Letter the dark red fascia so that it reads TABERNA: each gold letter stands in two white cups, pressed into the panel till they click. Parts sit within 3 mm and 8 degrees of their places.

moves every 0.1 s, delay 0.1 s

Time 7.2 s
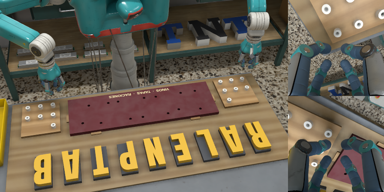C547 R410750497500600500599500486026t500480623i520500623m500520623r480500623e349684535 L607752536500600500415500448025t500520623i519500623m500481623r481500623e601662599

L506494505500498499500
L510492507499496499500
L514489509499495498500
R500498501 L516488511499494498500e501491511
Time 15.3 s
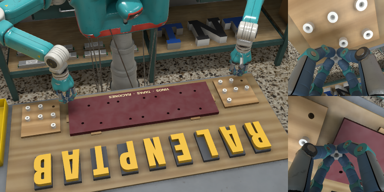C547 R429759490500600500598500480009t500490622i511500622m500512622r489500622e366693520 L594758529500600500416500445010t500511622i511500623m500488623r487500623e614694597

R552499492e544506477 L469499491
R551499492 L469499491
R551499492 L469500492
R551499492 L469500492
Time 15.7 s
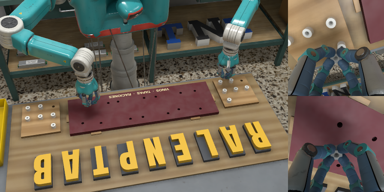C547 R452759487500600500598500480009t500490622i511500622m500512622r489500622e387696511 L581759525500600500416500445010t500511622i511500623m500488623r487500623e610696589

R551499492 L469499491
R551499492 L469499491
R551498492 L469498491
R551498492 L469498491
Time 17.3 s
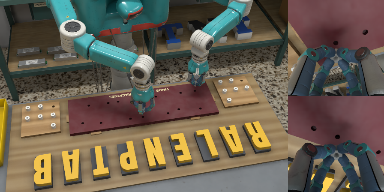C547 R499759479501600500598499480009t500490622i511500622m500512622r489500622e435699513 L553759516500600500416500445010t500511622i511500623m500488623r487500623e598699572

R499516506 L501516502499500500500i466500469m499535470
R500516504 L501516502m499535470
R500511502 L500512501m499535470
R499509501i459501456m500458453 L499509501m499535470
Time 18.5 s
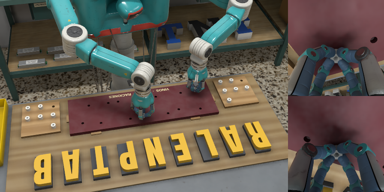C547 R499769480500600499598500481009t500490621i511500622m500513622r488500622e435705514 L553769516500600499416500445010t500511622i510500622m500488622r487500623e598704573

R497518504501500501500 L500514503t499473479i463500464m498538465r539500464
R497522504m500458455 L500517504t499470476i461500458m499541459r541500459
R497522505 L500516504t500468471i459500453m500543453r543500453
Lr542500454
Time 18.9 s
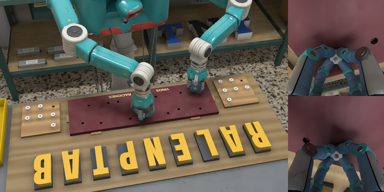C547 R499770481501600498598499481009t500491621i511500621m500513622r488500621e435705514 L553770516500600497417499445009t500511622i511500622m500488622r488500622e598705573

Li459500454m500542454
Lr542500455
R497519504t500524481i466500470m500464469r535500469 L500514503t500474480i465500468m500537468r536500469
R498509503t500509495i486500493m500485493r515500493 L500506502t500490495i485500492m500515492r515500492
R499499502t500499500i500500501m500500501r500500501 L500499501t500501500i500500501m500500501r500500501
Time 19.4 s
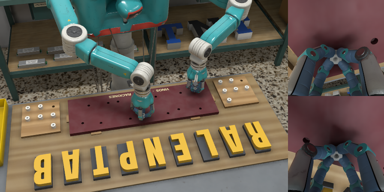C547 R499769481500600499598499481010t500490621i511500621m500513622r488500622e435705514 L553769516500600498416499445010t500511622i511500622m500488622r488500622e598705573

R499498502t500498500i501500500m500501500r499500500 L500498500t500502500i501500500m500498500r499500500
R499498502t500497499i502500499m500502499r498500499 L499497501t500503499i503500499m500498499r498500499
R499492502t500497499i503500499m500503499r497500499 L499491501t500503499i503500499m500497499r497500499
R498483501 L500484501t500505500i507500500m500495500r495500500
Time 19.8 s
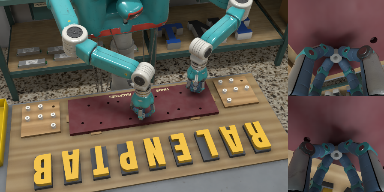C547 R499768481499600500598501481017t500486621i514500621m500517622r484500622e435705514 L553768516500600500416500445017t500515622i514500622m500484622r485500622e598704572

R493476501i502500500e488484495 L502479501
R485475502t500497501i503500501r498500500 L506479502t500503502
R470482501t500497502i503500501m500501501r498500501 L516483502t500502501
R457491501t500496502i503500501m500502501r498500501 L525487502
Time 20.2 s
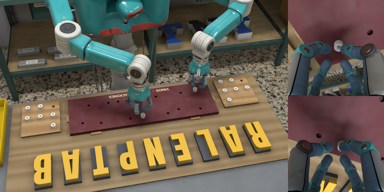C547 R491759481499600500598501481021t500483622i517500622m500518622r482500622e426699511 L556760517500600499416500445025t500519623i520500623m500480623r480500623e600699574

R450496502i503500501r498500501 L530493502
R449498502 L532497503
R449499502e450496500 L533499503
R450499502e451494504 L532500503
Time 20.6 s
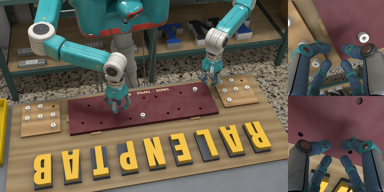C547 R469758481500600500598500481025t500481623i519500623m500520623r481500623e402697509 L570758517500600499416500445026t500520623i520500623m500480623r480500623e605698581

R450499502 L532500503
R450499502 L532499503500500500500
R449500502t500499500 L533500503
R450499502 L532500503
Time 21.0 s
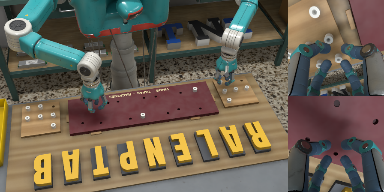C547 R447758481499600500598500481026t500481623i520500623m500520623r481500623e382696513 L585759518500600500416500445026t500520623i520500623m500480623r480500623e609697587

R450499502 L532499503
R450499502 L532499503500500500500
R449499502e464490521 L532499503
R451499501 L532499503
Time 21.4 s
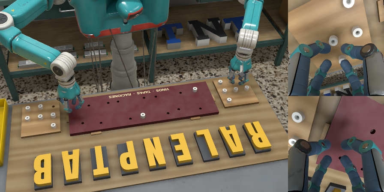C547 R424759481499600500598500481026t500480623i520500623m500520623r481500623e365693521 L599759519500600500416500445026t500520623i520500623m500480623r480500623e611697590

R456498501501500500500 L528499503
R464499502 L522500502
R480499501 L513499501
R494499501
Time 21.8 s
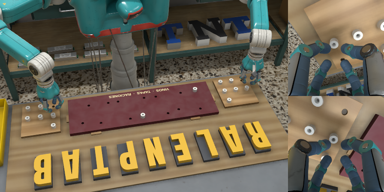C547 R409759481500600500598500481026t500480623i520500623m500520623r481500623e356690528 L609759520500600500416500445026t500520623i520500623m500480623r480500623e612697592

hold
hold
R500515500 L499513500
R500529499499500500500t500504500i497500500m500496500r504500500 L499527500t500496500i496500500m500503500r503500500
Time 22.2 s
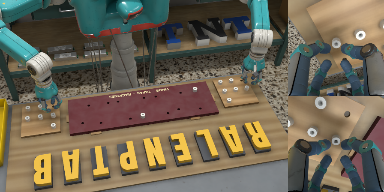C547 R409761481499600500598501481026t500480623i520500623m500520623r481500623e356692528 L609761520500600499416500445026t500520623i520500623m500480623r480500623e611698592

R500527499i496500500m500495500r505500500 L499527500t500495500i495500500m500504500r504500500
R500517499t500504500m500495500 L499517500r504500500
R500508501t500505500i496500500m500495500r505500500 L499507501t500495500i495500500m500504500r504500500
Ri496500500m500495500r505500500 L500501501t500495500i495500500m500504500r504500500
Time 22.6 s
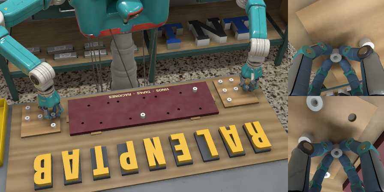C547 R409770481499600500598500481017t500485623i516500623m500515623r485500623e357696527 L609770520500600500416500445017t500514623i515500623m500484623r484500623e611702591

Rt500505500i496500500m500495500r505500500 Lt500495500i495500500m500504500r504500500
Rt500499500i495500500m500500499r501500500 Lt500501500i495500500m500499500r505500500
Rt500514492i481500488m500479487r520500487 Lt500493496i489500495m500511495r511500495
R500498501t500526480i465500470m500463468r536500468 L500497501t500479486i471500478m500530479r529500479
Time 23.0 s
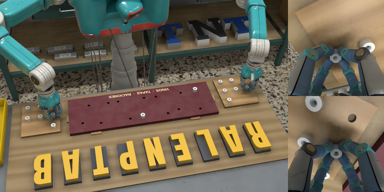C547 R409770481500600500598500481012t500487623i513500623m500513623r487500623e357696527 L609770520500600500416500445014t500512623i512500624m500485623r486500624e611702591

R500490501t500530475i461500461m500460461r540500460 L500489501t500468473i460500457m500541460r540500458
R501480500t500525482i467500472m500465471r535500470 L499480500t500467470i458500452m500542454r542500453
R506474500t500524483r534500471 L495476499i459500453m500542455r541500454
R515475500 L491477496t500469472i459500454m500541456r541500456
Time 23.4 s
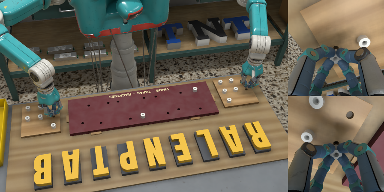C547 R411763481500600499598500481010t500489622i512500622m500512622r489500622e357693527 L608763519500600499416500445009t500510622i511500622m500487622r488500622e611699591

R530483499e516495487 L481483490
R543491498 L471490485
R549497498 L466495482
R549499498 L465498482
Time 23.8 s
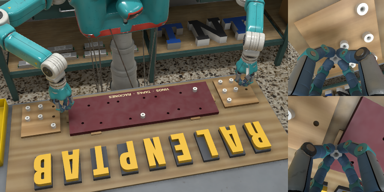C547 R428759480499600500598501481010t500488622i512500622m500512622r489500622e367693519 L597759513500600500416500445009t500510622i511500622m500487622r488500622e607698585

R549499498 L465499482
R549499498 L466499483
R549499498e542505485 L466499482
R549499498e544502487 L465499482
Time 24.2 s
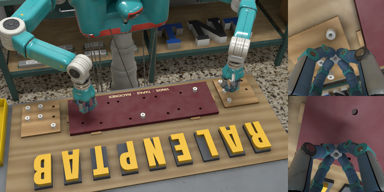C547 R450759479499600500598501481010t500488622i512500622m500512622r489500622e385697512 L582759505500600500416500445009t500510622i511500622m500487622r488500622e600699575

R549499498499500499500 L465499482
R549499498 L465499483
R550499498 L465498483
R548499499 L466499483
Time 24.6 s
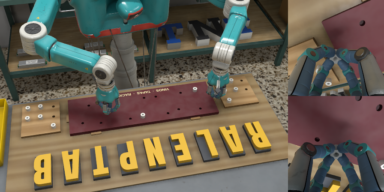C547 R472759478500600500598500481010t500488622i512500622m500512622r489500622e406698509 L566759496500600500417500445009t500510622i511500622m500487622r488500622e590700565

R543498499 L470499485
R535499499 L475499488
R520499500 L486498494
L496498499
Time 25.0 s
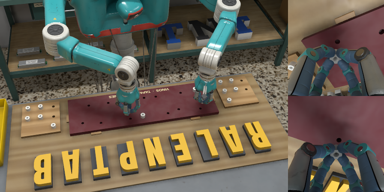C547 R487760478500600500598500481010t500488622i512500622m500512622r489500622e422700510 L556759491500600500416500445009t500510622i511500622m500487622r488500622e581701559

hold
hold
hold
hold
R500507500 L500507501
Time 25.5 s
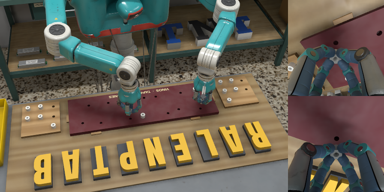C547 R487760478500600500598500481010t500488622i512500622m500512622r489500622e421700510 L556759491500600500416500445009t500510622i511500622m500487622r488500622e581701559

R500515501 L500516500
R500515501 L500516500
R500511501 L499511501
R500509501e502502501 L499509502
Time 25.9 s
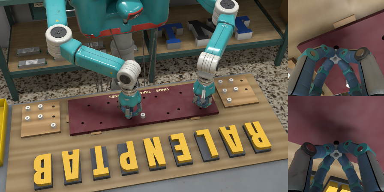C547 R487765477500600500598500481010t500488622i512500622m500512622r489500622e422703510 L556765490500600500416500445009t500510622i511500622m500487622r488500622e580704559

R499508501 L500509501
R500504501
L499500501
hold
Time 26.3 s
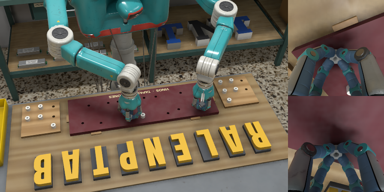C547 R487769478500600500598500481010t500488622i512500622m500512622r489500622e423704511 L556769491500600500416500445009t500510622i511500622m500487622r488500622e580706559

hold
R499505501 L500505502
R498512502 L500512503
R498516503t500525481i466500469m499464468r536500468 L500516504501500499500
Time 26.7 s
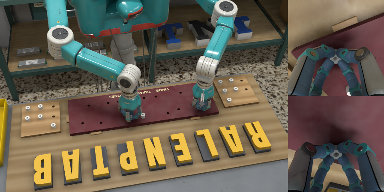C547 R487769478501600499598499481010t500489622i512500622m500512622r489500622e423704511 L556769491500600499417499445009t500510622i511500622m500487622r488500622e580706559

R497520504501500501500t500528477i463500464m500461462r539500462 L500520504
R497520503t500530474i461500460m500459457r541500457 L500520504
R497519503t500531473i460500458m500458454r542500454
hold
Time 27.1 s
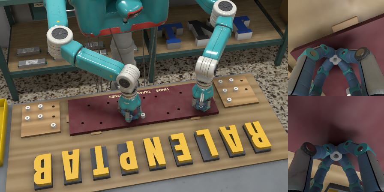C547 R487770478502600498598498481009t500489621i511500621m500512622r489500622e422705511 L556770491501600498417499445009t500510621i511500622m500487621r488500621e580706559

hold
R498508501t500518488i475500482m500473481r527500481 L500508503t500482488i474500481m500526482r526500482
R499499500t500499500i499500500m500499500r501500500 L500499501t500500501i499500500m500501500r501500500
R499498500t500499500i501500500m500501500r499500500 L500498501t500501500i501500500m500499500r499500500
R499497501t500498500i501500500m500502500r498500500 L499497501t500502500i502500500m500498500r498500500
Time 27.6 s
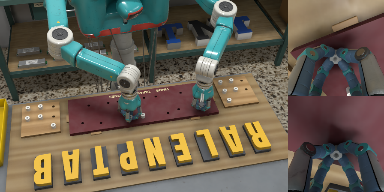C547 R487769478500600500598500481012t500487622i513500622m500513623r488500623e422705511 L556769491500600500416500445012t500511623i512500623m500486622r486500622e580706558

R499491501t500497499i502500499m500503499r497500499 L499491501t500503499i502500499m500498499r498500499
R499483500 L500484501t500505500i505500500m500496500r496500500
R494476500r498500500 L502478503t500506500i506500500m500495500r496500500
R486474500t500498501i502500501m500503501r496500501 L505478507t500505501m500497501r496500501
